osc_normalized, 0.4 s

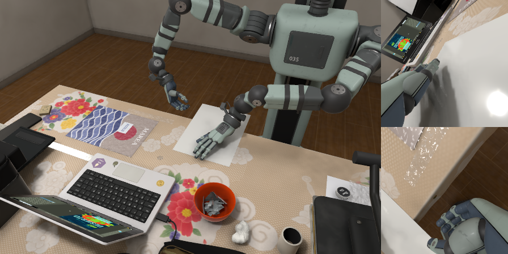R 319 -405 24, 25 96 -10, 9 -13 -99, 20, tips 13 23 105, 18 56 105, 3 55 105, -10 56 102. L 473 -230 -29, 16 -9 -98, -88 45 -18, 26, tips 47 -87 62, 23 -120 79, 4 -130 83, -15 -122 81. Camera 1140 -26 696, -69 -30 -66, -39 92 -1

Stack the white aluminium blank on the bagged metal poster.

[0.014, 0.043, -0.121, 0.169, 0.110, -0.172, 0.49, 0.000, 0.000, 0.000, 0.000, 0.000, 0.000, 0.000, 0.000, 0.000, 0.000, 0.000, 0.000, 0.000, 0.000, 0.000, 0.000, 0.000, 0.000, 0.41, 0.000, 0.000, 0.000, -0.004, 0.000, 0.006, -0.005, 0.011, 0.008, -0.002, 0.006, 0.007]
